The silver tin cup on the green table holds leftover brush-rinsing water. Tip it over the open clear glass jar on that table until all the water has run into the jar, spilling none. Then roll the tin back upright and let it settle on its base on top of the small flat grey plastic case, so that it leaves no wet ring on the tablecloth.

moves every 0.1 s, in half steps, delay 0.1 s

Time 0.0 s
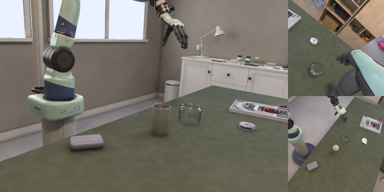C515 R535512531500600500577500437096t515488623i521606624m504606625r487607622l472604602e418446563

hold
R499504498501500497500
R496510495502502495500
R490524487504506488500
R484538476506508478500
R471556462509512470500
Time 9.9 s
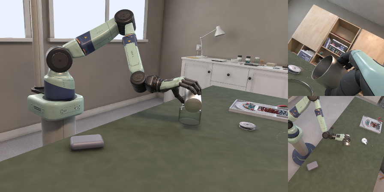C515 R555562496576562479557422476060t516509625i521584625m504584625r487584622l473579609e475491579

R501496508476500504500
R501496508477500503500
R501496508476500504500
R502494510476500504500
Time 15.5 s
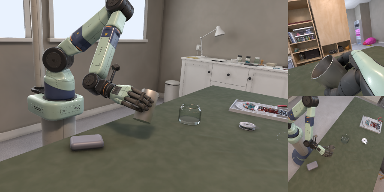C515 R501564465589546499519462409060t517509625i521584626m504584625r487584622l473579609e471476535

R366514432540526475500e482516382
R367516433539526473500e476522378
R371516434534524473500e474526379
R378518440531522475500e469530383
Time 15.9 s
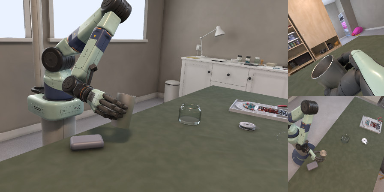C515 R480566454594534495502481402060t517509625i521584626m504584625r487584622l473579609e468479517

R389518446526520479500e469530398
R403516453519518484500e471528413
R421514461513516488500e476526430
R437512467508512493500e481522447
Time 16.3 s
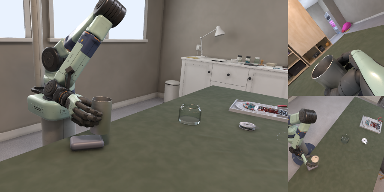C515 R463568445596524489490495401060t517509625i521584626m504584625r487584622l473579609e463483502

R454508478503510497500
R470506484
R484502492500504500500
R491502495
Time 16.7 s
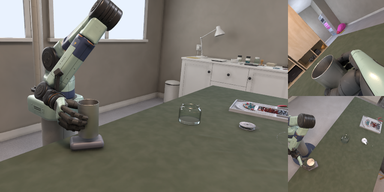C515 R456569441596522484484497401060t517509625i521584626m504584625r487584622l473579609e462485497

hold
hold
R500500500
hold
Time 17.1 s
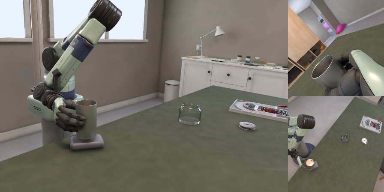C515 R455570441596522484484497401060t517509625i521584626m504584625r487584622l473579609e461485497

hold
R501504502
R501508502
R501512502
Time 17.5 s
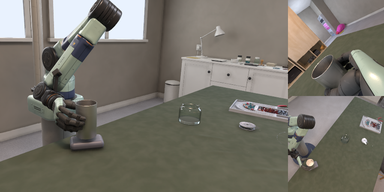C515 R456570441596522484484497401060t517509625i521584626m504584625r487584622l473579609e462486496

R500512500
R500510500
R500508500
R500508500
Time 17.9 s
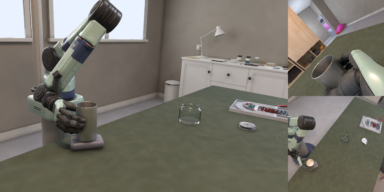C515 R456572441596522484484497401060t517509625i521584626m504584625r487584622l473579609e462487495

hold
R500506500
R500506500
R500506500
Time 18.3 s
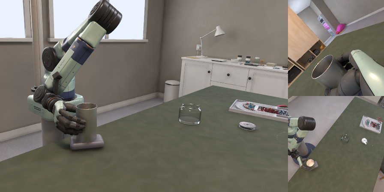C515 R456573441596522484484497401060t517509625i521584626m504584625r487584622l473579609e462488494

R500506500
R500500500
hold
hold
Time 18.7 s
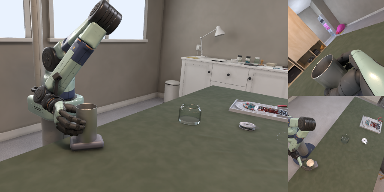C515 R456573441596522484484497401060t518509625i521584626m505584625r487584622l473579609e462488494

hold
hold
hold
Rt499523497i500487499m499493499r501497500l500499500
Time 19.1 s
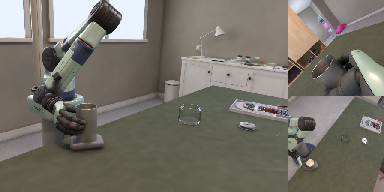C515 R456573441596522484484497401060t518509625i521584626m505584625r487584622l473579609e462488494

Rt499510500i500494500m500497500r500499500
Rt500499500i500501500m500501500r500501500l500501500
Rt500497500i500503500m501503500r500503500l500504500
Rt500496500i500505500m500505500r500505500l500505500
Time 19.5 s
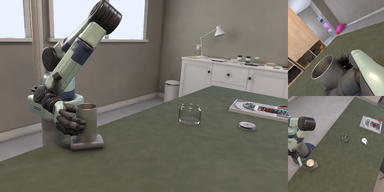C515 R456573441596522484484497401063t517507625i521585626m504585626r487585622l473579609e462488494

Rt499491500i500510500m500509500r500509500l500515498
Rt499493500i500507500
Rt498496500m500504500
Rt499496500i500504500m500505500r501506500l500505498
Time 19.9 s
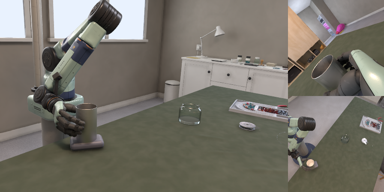C515 R456573441596522484484497401080t516499625i521594626m505594626r487594622l472594607e462488494

R496498502t499489498i500509499m499512499r501512500l500508496
R488498503r500511500l500508496
R474494506i500506499m500507500r500507499l500506497
R460490508i500504499
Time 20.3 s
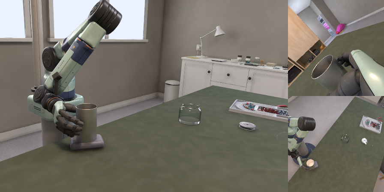C515 R455573441596522484484497401096t515489623i521603625m504605625r487605622l472603603e461488494

R444480510t500499500
R429470512e474498474
R424456514e470488480
R425444513e458468487
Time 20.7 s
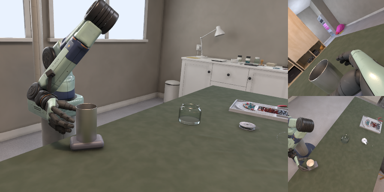C515 R446569443596522484484497401096t515487623i521606624m504606626r487607621l472604603e458488490

R435436511e441442498
R445434509e428424510
R460444508e433426516
R474458506e445438518
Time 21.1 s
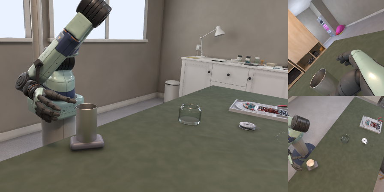C515 R436560444596522484484497401096t515488623i521606624m504606626r487607621l472604603e448478491

R486474503e465460514
hold
hold
hold
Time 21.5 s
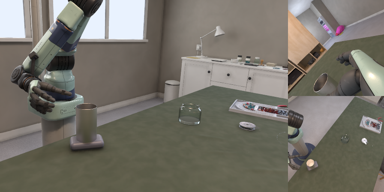C515 R433556445596522484484497401096t515488623i521606624m504606626r487607621l472604603e444473492

hold
hold
hold
hold
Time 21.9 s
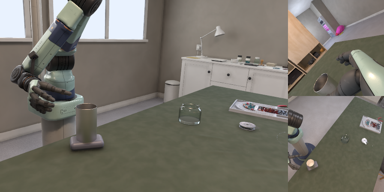C515 R433556445596522484484497401096t515488623i521606624m504606626r487607621l472604603e444473493

hold
hold
hold
hold
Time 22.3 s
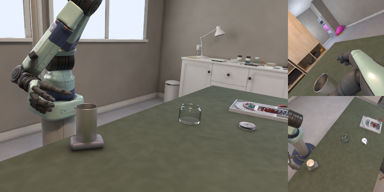C515 R433556445596522484484497401096t515488623i521606624m504606626r487607621l472604603e444473493

hold
hold
hold
hold
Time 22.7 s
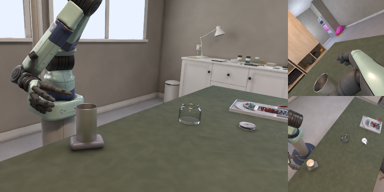C515 R433556445596522484484497401096t515488623i521606624m504606626r487607621l472604603e444473493

hold
hold
hold
hold
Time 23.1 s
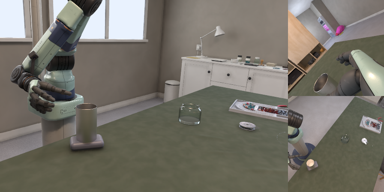C515 R433556445596522484484497401096t515488623i521606624m504606626r487607621l472604603e444473493

hold
hold
hold
hold
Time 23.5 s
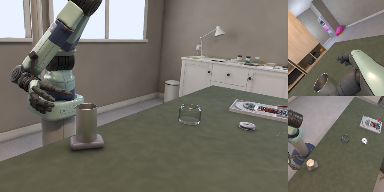C515 R433556445596522484484497401096t515488623i521606624m504606626r487607621l472604603e444473493

done
